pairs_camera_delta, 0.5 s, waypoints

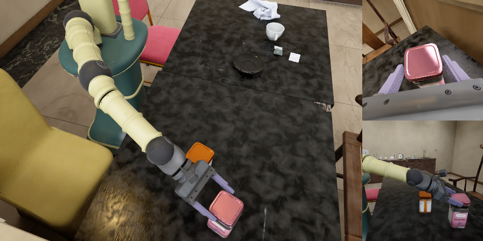R 109 229 720, 74 67 7, -60 71 -38, 81. Camera 1625, 0 -60 -80

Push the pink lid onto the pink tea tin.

position x=+0 y=+8 z=+10 grip=-15
